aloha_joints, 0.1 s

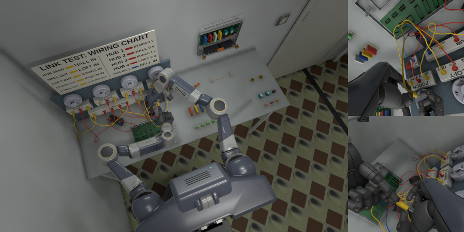R joints 3 95 -86 35 114 -84 -58, 600 2 299, -5 -17 -98, -1 99 -17, 13, tips 17 27 106, 17 67 108, 6 43 74, -10 41 64, -22 39 58. L joints 18 89 -104 106 23 -71 -68, 564 2 299, 99 -5 9, -8 26 96, 0, tips 15 -39 124, 17 -56 126, 6 -45 64, -10 -42 57, -22 -41 52. Torso joints 691. Base. Camera 61 72 1474, 34 -10 -93, -36 -93 -3
[0.313, 1.552, -1.812, 1.856, 0.396, -1.247, -1.188, 0.00, 0.015, -0.039, 0.124, 0.017, -0.056, 0.126, 0.006, -0.045, 0.064, -0.010, -0.042, 0.057, -0.022, -0.041, 0.052, 0.057, 1.666, -1.497, 0.602, 1.989, -1.473, -1.007, 0.14, 0.017, 0.027, 0.106, 0.017, 0.067, 0.108, 0.006, 0.043, 0.074, -0.010, 0.041, 0.064, -0.022, 0.039, 0.058, 0.691, 0.000, 0.000, 0.000]

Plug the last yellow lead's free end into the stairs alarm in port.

[0.321, 1.552, -1.814, 1.861, 0.394, -1.243, -1.189, 0.00, 0.016, -0.047, 0.122, 0.018, -0.046, 0.123, 0.006, -0.045, 0.064, -0.010, -0.042, 0.057, -0.021, -0.040, 0.053, -0.029, 1.703, -1.480, 0.415, 1.984, -1.550, -1.083, 0.14, 0.017, 0.027, 0.106, 0.017, 0.067, 0.108, 0.006, 0.043, 0.074, -0.010, 0.041, 0.065, -0.021, 0.039, 0.059, 0.691, 0.000, 0.000, 0.000]
